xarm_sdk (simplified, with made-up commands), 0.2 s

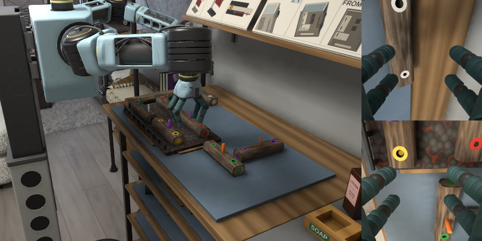R 373 -173 120, 1 1 -100, 100 7 1, 52, tips 18 -34 131, 19 34 131, -19 34 131, -19 -34 131. L 619 208 121, 43 4 -90, 89 13 44, 56, tips 19 37 131, 19 -36 131, -19 -36 131, -19 36 131. Base. Camera -53 -1084 572, 37 83 -41, 92 -40 1
right.set_servo_cartesian([372.6, -173.4, 119.9, 179.6, -0.8, 94.0])
right.set_gripper_position(396)
right.move_thumb(18.1, -34.2, 130.7)
right.move_index(18.6, 34.0, 130.9)
right.move_middle(-18.6, 34.4, 131.3)
right.move_ring(-18.6, -34.3, 131.4)
left.set_servo_cartesian([618.6, 207.9, 121.2, 154.2, 1.4, 97.8])
left.set_gripper_position(428)
left.move_thumb(18.6, 36.5, 131.0)
left.move_index(18.6, -35.9, 131.2)
left.move_middle(-18.6, -35.9, 131.2)
left.move_ring(-18.6, 35.8, 131.1)
base.move(0.0, 0.0, 0.0)

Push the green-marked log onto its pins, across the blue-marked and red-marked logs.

right.set_servo_cartesian([398.2, -232.9, 114.7, 179.8, -0.3, 93.7])
right.set_gripper_position(398)
right.move_thumb(18.2, -33.8, 130.3)
right.move_index(18.6, 34.6, 131.0)
right.move_middle(-18.6, 34.2, 131.3)
right.move_ring(-18.6, -34.2, 131.5)
left.set_servo_cartesian([618.5, 208.0, 121.0, 154.2, 1.4, 97.8])
left.set_gripper_position(429)
left.move_thumb(18.6, 36.7, 131.0)
left.move_index(18.6, -36.2, 131.2)
left.move_middle(-18.6, -36.2, 131.2)
left.move_ring(-18.6, 36.0, 131.1)
base.move(0.0, -0.1, 0.0)
